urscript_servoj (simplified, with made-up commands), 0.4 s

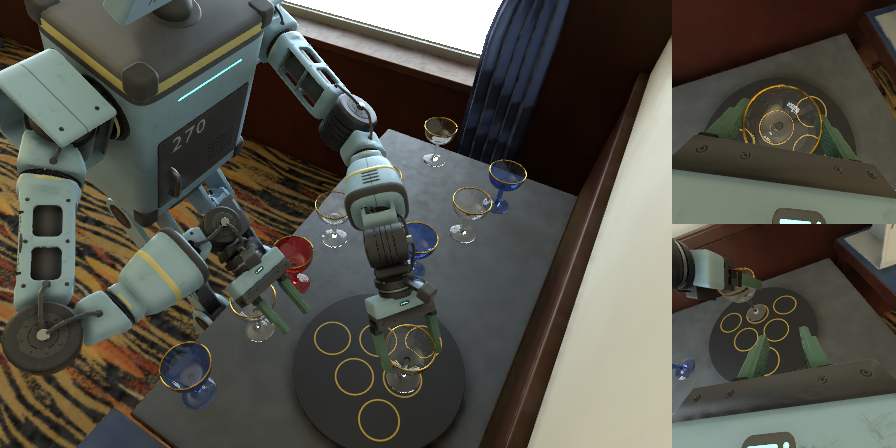R joints 75 50 -87 135 0 -91 -88, 463 -202 169, 82 -9 -56, -11 -99 0, 44. L joints 88 -10 -74 43 47 -47 -159, 672 -132 130, 52 -38 -76, -57 -82 1, 91. Torso joints 450. Base. Camera 772 -543 920, -36 57 -74, 84 54 0
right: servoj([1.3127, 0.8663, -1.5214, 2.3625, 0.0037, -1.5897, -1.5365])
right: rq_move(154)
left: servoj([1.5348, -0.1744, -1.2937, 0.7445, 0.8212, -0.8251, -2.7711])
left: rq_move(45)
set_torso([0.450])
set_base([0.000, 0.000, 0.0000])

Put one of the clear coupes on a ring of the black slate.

left: servoj([1.5304, -0.1802, -1.2950, 0.7306, 0.8199, -0.8154, -2.7747])
left: rq_move(63)
